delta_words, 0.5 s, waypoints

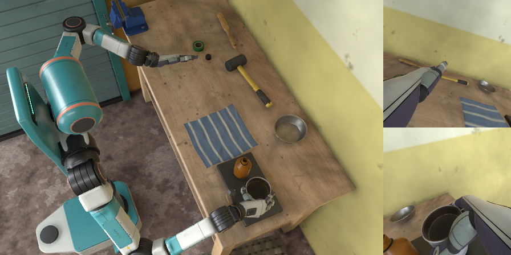R 261 1267 431, 25 57 78, 96 -5 -27, 89, tips 14 -5 122, 21 105 118, 4 94 123, -13 95 120, -28 95 102. L -23 1181 925, 63 57 -52, -66 5 -75, 26, tips 56 -104 74, 27 -140 93, 4 -151 96, -18 -142 92, -40 -121 81. Camera 1372, 0 87 49, 100 0 0

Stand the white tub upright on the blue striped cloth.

R left 6 up 2 tipaway 0 close 15t504520501i500492503m500495500r500500500l500500500 L right 1 up 1 close 1t500500499i501500499m500500500r500500499l500500500
